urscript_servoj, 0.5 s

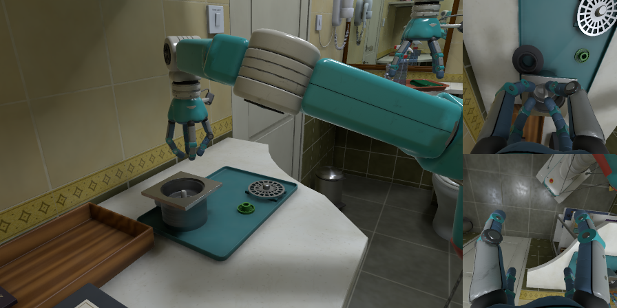R joints 137 28 -89 66 134 -97 -23, 419 21 288, 0 0 -100, 0 100 0, 126, tips 0 -73 123, 72 0 123, 0 72 123, -72 0 123. L joints 116 94 -115 69 -68 90 -100, 443 616 143, 0 1 -100, -5 -100 -1, 27, tips 0 21 123, 19 0 123, 0 -19 123, -19 0 123. Torso joints 312. Base. Camera -227 746 400, 88 -30 -36, -33 -94 -2
servoj([2.3883, 0.4830, -1.5523, 1.1555, 2.3302, -1.6966, -0.3978]) # right
rq_move(0) # right
set_thumb([0.000, -0.073, 0.123]) # right
set_index([0.072, 0.000, 0.123]) # right
set_middle([0.000, 0.072, 0.123]) # right
set_ring([-0.072, 0.000, 0.123]) # right
servoj([2.0323, 1.6451, -2.0039, 1.2124, -1.1855, 1.5741, -1.7532]) # left
rq_move(201) # left
set_thumb([0.000, 0.021, 0.123]) # left
set_index([0.019, 0.000, 0.123]) # left
set_middle([0.000, -0.019, 0.123]) # left
set_ring([-0.019, 0.000, 0.123]) # left
set_torso([0.312])
set_base([0.000, 0.000, 0.0000])

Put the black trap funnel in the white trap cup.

servoj([1.9294, 1.4964, -2.0045, 1.0223, -1.1030, 1.5229, -1.4658]) # left
rq_move(104) # left
set_thumb([0.000, 0.044, 0.123]) # left
set_index([0.044, 0.000, 0.123]) # left
set_middle([0.000, -0.044, 0.123]) # left
set_ring([-0.044, 0.000, 0.123]) # left
